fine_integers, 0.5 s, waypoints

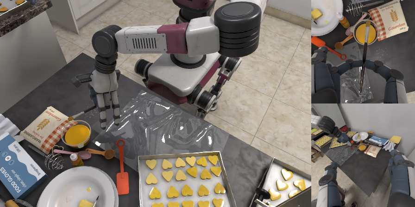R 507 -318 321, 64 62 -45, 64 -75 -12, 126, tips 0 -75 145, 23 74 147, 0 74 147, -23 74 147. L 678 9 124, 37 -8 -93, -35 -94 -5, 2, tips 0 12 129, 23 -88 140, 0 -8 131, -23 -88 140. Camera 936 420 755, -48 -34 -81, -58 82 0
50743,-31793,32093,-22252,-7266,-12973,12610,0,-7529,14510,2303,7361,14675,0,7361,14675,-2303,7361,14675,67766,947,12424,30152,-5619,5984,229,0,1222,12892,2303,-8772,13990,0,-777,13054,-2303,-8773,13970

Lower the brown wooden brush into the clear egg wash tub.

50780,-31786,32077,-22247,-7273,-12974,12610,0,-7528,14510,2303,7360,14675,0,7360,14675,-2303,7360,14675,69642,955,10330,31102,-7092,1710,0,0,1008,12777,2303,-8717,14061,0,-397,12844,-2303,-8781,13962
